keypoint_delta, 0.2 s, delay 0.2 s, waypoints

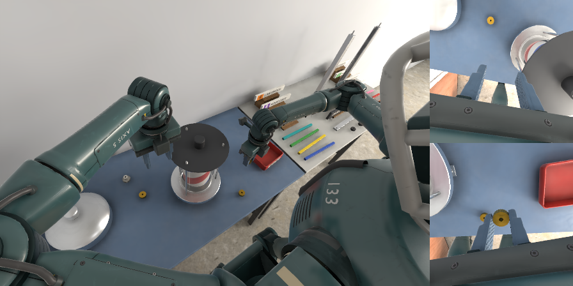R 200 636 448, 1 100 1, 70 -1 71, 25. L -97 474 320, -1 100 1, 82 1 57, 48. Base. Camera 766, 9 77 63, 99 -11 0

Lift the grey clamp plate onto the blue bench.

R500594501499499507499500493 L576470545501501500501501499 B500500500
